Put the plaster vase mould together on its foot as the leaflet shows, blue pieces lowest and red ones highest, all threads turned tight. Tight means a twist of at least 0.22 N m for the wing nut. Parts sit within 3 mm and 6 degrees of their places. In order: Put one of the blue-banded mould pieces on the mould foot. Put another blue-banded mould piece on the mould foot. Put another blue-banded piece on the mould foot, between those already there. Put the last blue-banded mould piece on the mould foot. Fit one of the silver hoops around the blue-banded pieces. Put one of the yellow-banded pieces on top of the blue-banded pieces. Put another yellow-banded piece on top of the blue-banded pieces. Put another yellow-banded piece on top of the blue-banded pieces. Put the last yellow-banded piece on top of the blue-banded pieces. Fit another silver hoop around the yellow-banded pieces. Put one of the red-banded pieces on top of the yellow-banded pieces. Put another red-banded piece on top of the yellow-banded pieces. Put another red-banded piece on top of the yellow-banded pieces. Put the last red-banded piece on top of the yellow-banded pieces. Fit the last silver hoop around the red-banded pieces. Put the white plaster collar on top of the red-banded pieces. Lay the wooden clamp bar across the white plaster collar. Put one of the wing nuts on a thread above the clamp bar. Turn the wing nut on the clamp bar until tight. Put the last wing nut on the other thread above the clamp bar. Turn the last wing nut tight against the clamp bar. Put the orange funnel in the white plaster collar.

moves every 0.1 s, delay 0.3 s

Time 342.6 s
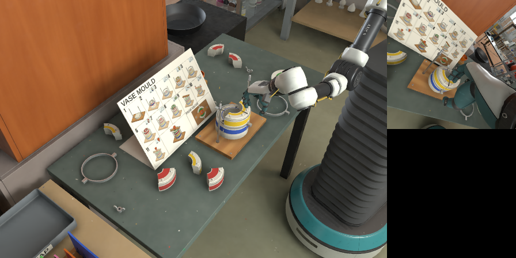C546 R559735498498600505429495571046t514516624i523577625m506577626r490540566l479539559e641713519

B530484523
B536481529
B541478533
B545477536
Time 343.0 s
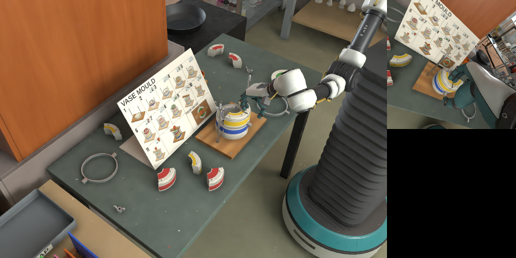C546 R553734490498600505426495568046t514516624i523577625m506577626r490540566l479539559e633713515

B545477536
B544477536
B541479534
B537481530
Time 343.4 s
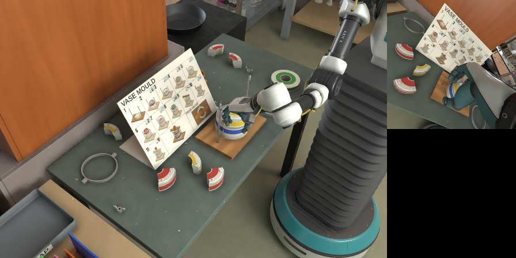C546 R536735470498600505420495560046t514516624i523577625m506577626r490540566l479539559e615713503

B530484524
B523488518
B514493511
hold
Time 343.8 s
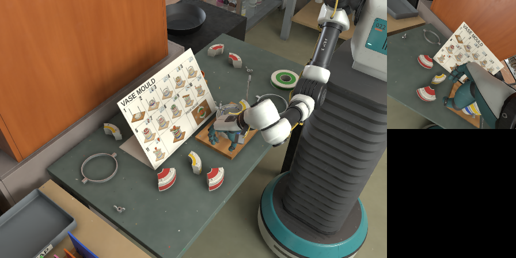C546 R526735453497600505416495553046t514516624i523577625m506577626r490540566l479539559e604714494

hold
hold
hold
hold
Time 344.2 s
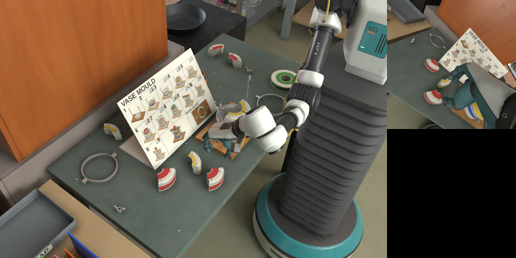C546 R524735448497600504414495551046t514516624i523577625m506577626r490540566l479539559e599714489

hold
hold
hold
hold
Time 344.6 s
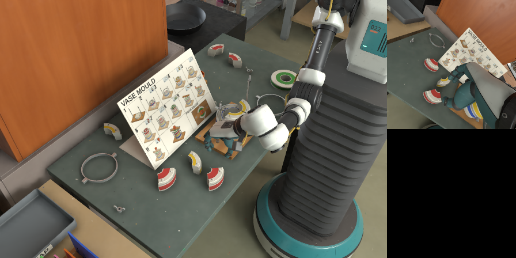C546 R523735448497600504414495551046t514516624i523577625m506577626r490540566l479539559e598713489

hold
hold
R498504505501495499500
R494512512502490498500
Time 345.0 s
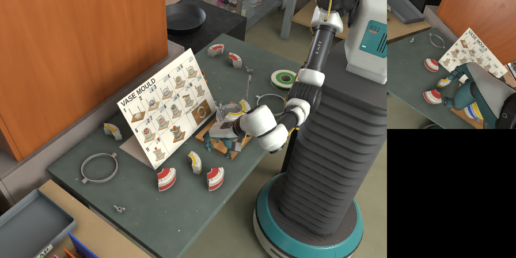C546 R524735448497600504414495551046t514516624i523577625m506577626r490540566l479539559e598714489

R488524522504482497500
R484532529506475497500
R481537534507470497500
R481538534507469497500
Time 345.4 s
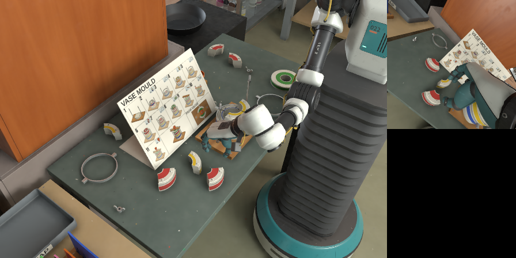C546 R521740452499600507408496539046t514516624i523577625m506577626r490540566l479539559e597718494

R481538534508469498500
R482537533508470499500
R485531528507475500500
R490523521505481500500
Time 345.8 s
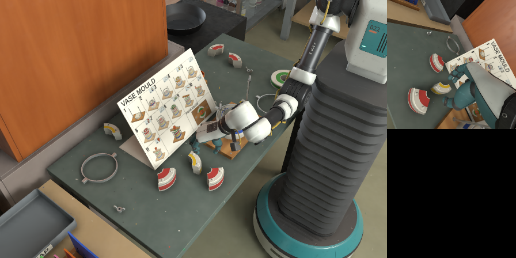C546 R513756466498599517400499498046t514516624i523577625m506577626r490540566l479539559e595728512

R495512511503489501500
R499503504
hold
hold
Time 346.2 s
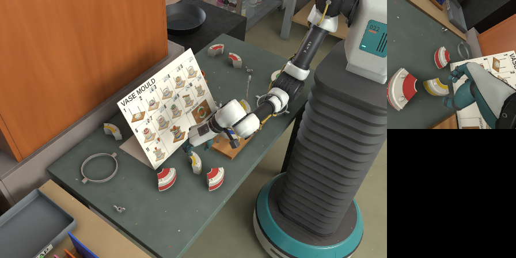C546 R508766475493597523404500471046t514516624i523577625m506577626r490540566l479539559e593731523

R501511500499500499500
R501524501
R501531501
R501528500
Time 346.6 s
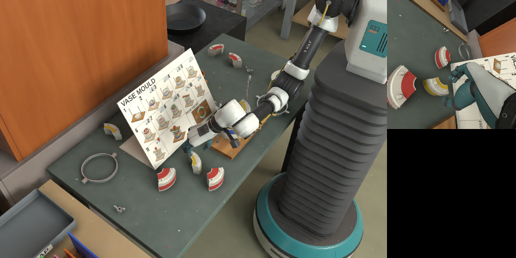C546 R507767475493597523405500470046t514516624i523577625m506577626r490540566l479539559e593731525

R501522499
R502516500
R502508500
hold
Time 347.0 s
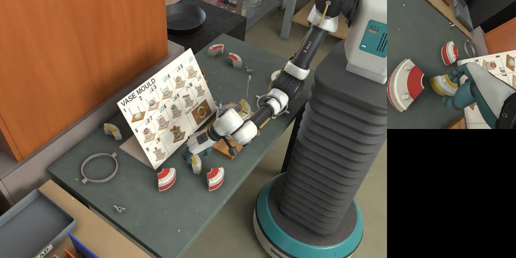C546 R507778475493597523405501470046t514516624i523577625m506577626r490540566l479539559e594732525

hold
Rt501506500i500494500m500493500
Rt501512500i500488500m500487500
Rt500512500i500488500m500487499
Rt500511500i500489500m500495499
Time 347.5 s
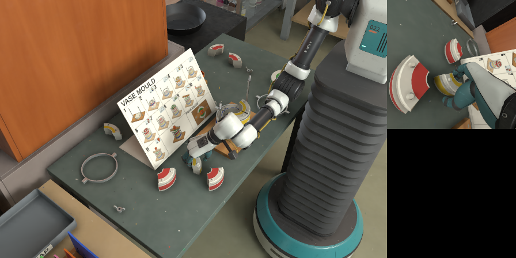C546 R507782475493597523405500470046t514516624i523576625m506577626r490540566l479539559e594732525

Rt500502500i500499500m500498499
Rt501510497i499497498m500495498r500500498l500500499
R501499500t503517494i499493497m500490496r500500497l500500497
Rt503520494i499491497m500490496
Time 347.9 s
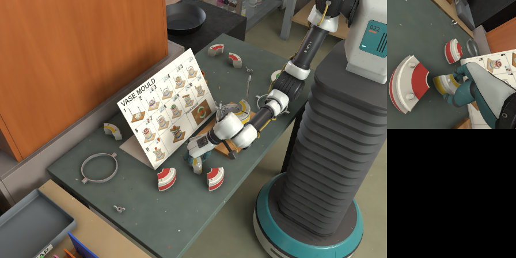C546 R507782475493597523405500470027t514524625i524566626m506567626r490540566l479539559e594732525

Ri499489497m500489496r500500497l501500497
Rr500500497l501501498
Rl501501498
Rr499500497l500500498
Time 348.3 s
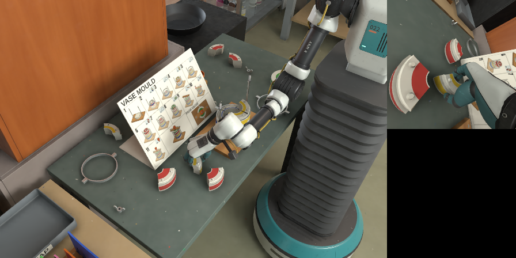C546 R507782475493597523405500470025t516526624i524566625m506566625r491540564l479539557e594732525

hold
Rm499490497r500500497l500500498
hold
hold
R500498499t501520494r500501498l500501499
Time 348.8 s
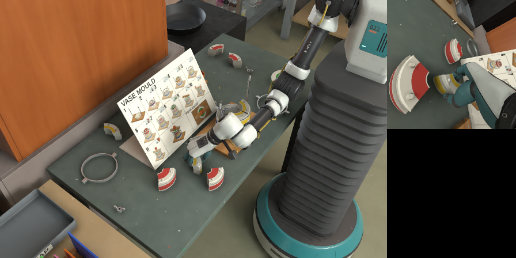C546 R507782475493597523405500470025t516526624i524566625m507566625r490540559l479540553e594732525

hold
hold
Rr499501499l500501499
hold
hold
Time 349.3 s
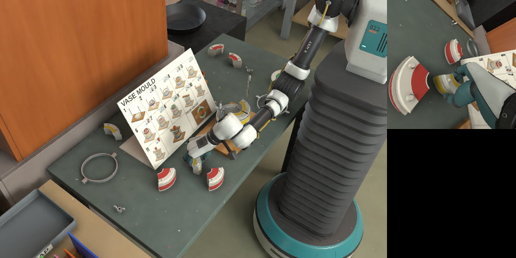C546 R507782475493597523405500470025t516526624i524566625m506566625r490542556l478542551e594732524

R501488500r500502499
R498478500501499500500
R488468500502494500500
R478463501503489499500
R466455501504483498500
R460451500504478498500
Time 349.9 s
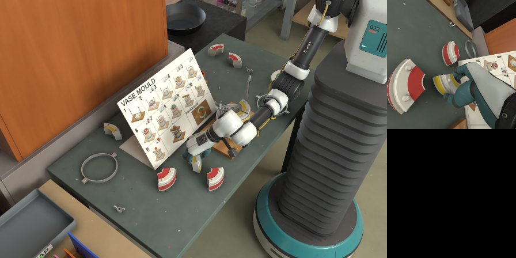C546 R506777475493597523405501469025t516526624i524566625m506566625r490543556l478542551e593731525

R459449498504474498500
R465452498503472498500
R472455496501470497500
R480460497499468496500
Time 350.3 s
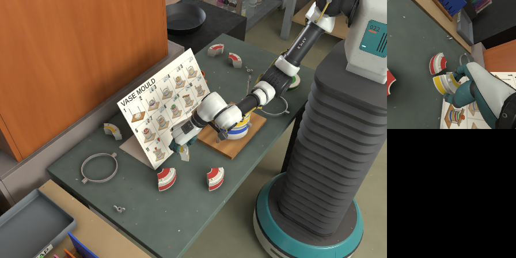C546 R492760475489596526416505446025t516526624i524566625m506566625r490543556l478542551e581726525

R488466499498467497500
R494473503498466498500
R500480509498466500500
R503484516498466501500
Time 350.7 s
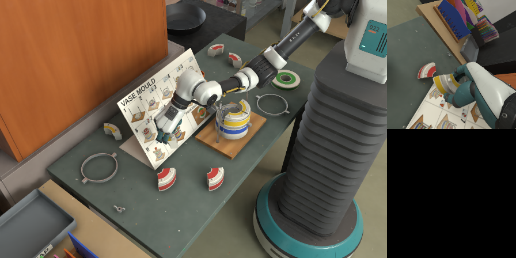C546 R481744473483596521446509416025t516526624i524566625m506566625r490543556l478542551e566715526

R507490523498467503500
R510494528498466505500
R515497532497466505500
R519498533497466504500
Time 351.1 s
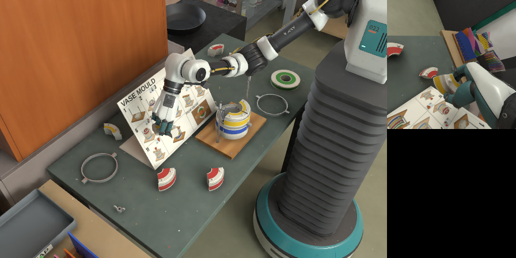C546 R480736478474596508495507400025t516526624i524566625m506566625r490543556l478542551e557707539

R523498534497467502500
R527499533498467501500
R531498532498466499500
R534499531499466498500
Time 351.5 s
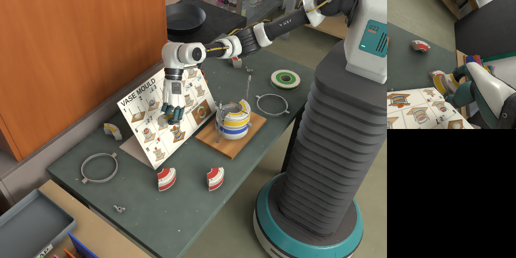C546 R485736489468594492535504407025t516526624i524566625m506566625r490543556l478542551e554703555

R536498530501466498500
R538499529502466498500
R540500528503466497500
R542501528503466497500
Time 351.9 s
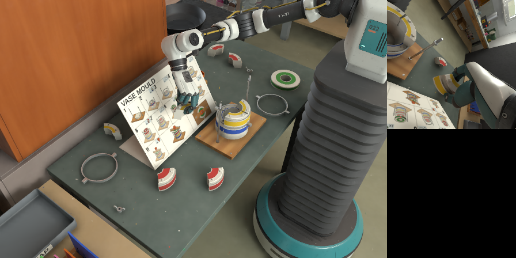C546 R497735501475594477574502432025t516526624i524566625m506566625r490543556l478542551e553694570

R543503527504466498500
R542506525505467499500
R539511522505470499500
R534515519505475499500
